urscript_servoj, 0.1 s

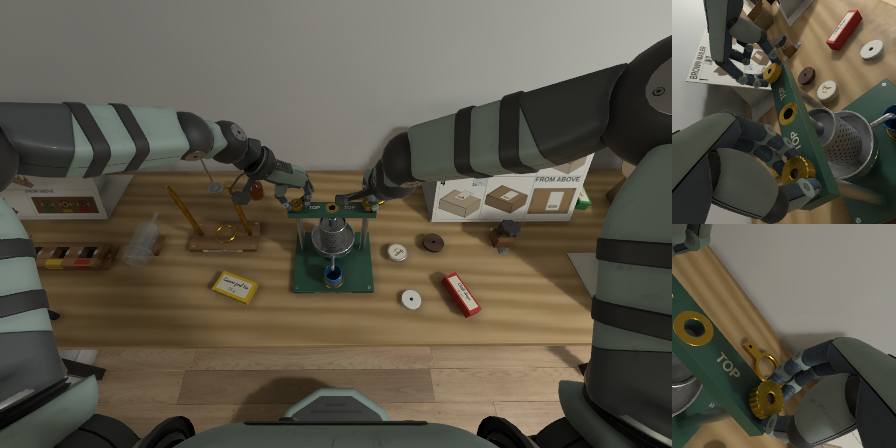R joints 134 8 39 109 39 7 1, 537 -77 213, 0 -1 -100, 100 5 0, 17, tips 5 24 104, 20 55 105, 5 53 104, -8 35 48. L joints 126 26 35 94 8 -29 -79, 535 89 213, 0 0 -100, -28 96 0, 19, tips 20 -23 104, 21 -56 105, 4 -53 104, -8 -36 47. Torso joints 821. Base. Head 0 54. Camera 130 -1 694, 58 0 -81, 0 -100 0
servoj([2.3414, 0.1373, 0.6834, 1.8940, 0.6817, 0.1304, 0.0221]) # right
rq_move(200) # right
set_thumb([0.005, 0.024, 0.104]) # right
set_index([0.020, 0.055, 0.105]) # right
set_middle([0.005, 0.053, 0.104]) # right
set_ring([-0.008, 0.035, 0.048]) # right
servoj([2.2034, 0.4461, 0.6048, 1.6363, 0.1312, -0.5129, -1.3783]) # left
rq_move(194) # left
set_thumb([0.020, -0.023, 0.104]) # left
set_index([0.021, -0.056, 0.105]) # left
set_middle([0.004, -0.053, 0.104]) # left
set_ring([-0.008, -0.036, 0.047]) # left
set_torso([0.821])
set_base([0.000, 0.000, 0.0000])
set_head([0.0004, 0.9426])

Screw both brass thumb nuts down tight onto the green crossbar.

servoj([2.3676, 0.1379, 0.6964, 1.8985, 0.6874, 0.1057, 0.0281]) # right
rq_move(243) # right
set_thumb([0.005, 0.025, 0.104]) # right
set_index([0.021, 0.055, 0.105]) # right
set_middle([0.005, 0.051, 0.104]) # right
set_ring([-0.008, 0.035, 0.049]) # right
servoj([2.2304, 0.4473, 0.6097, 1.6487, 0.1382, -0.5257, -1.3667]) # left
rq_move(235) # left
set_thumb([0.021, -0.023, 0.104]) # left
set_index([0.022, -0.056, 0.105]) # left
set_middle([0.004, -0.052, 0.104]) # left
set_ring([-0.008, -0.035, 0.048]) # left
set_head([0.0014, 0.9396])
